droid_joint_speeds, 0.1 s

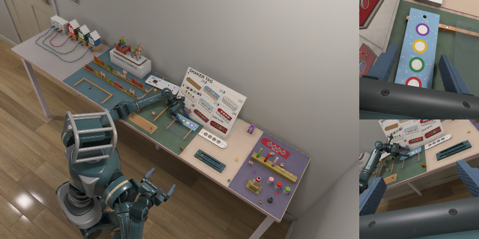R joints 122 124 -41 137 -45 77 27, 200 -325 302, 88 37 -29, 29 -92 -27, 110. L joints 77 9 -45 39 -94 77 -56, 675 33 30, 18 -71 -68, -97 -25 0, 64. Torso joints 247. Base. Camera -228 -802 1518, 45 44 -77, 76 -64 8

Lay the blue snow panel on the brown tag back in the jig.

[0.00, 0.00, 0.01, 0.00, 0.00, 0.00, 0.01, 0.00, -0.02, -0.01, -0.01, -0.02, 0.00, -0.02, -0.02, 0.42, 0.000, 0.000, 0.000, 0.00]
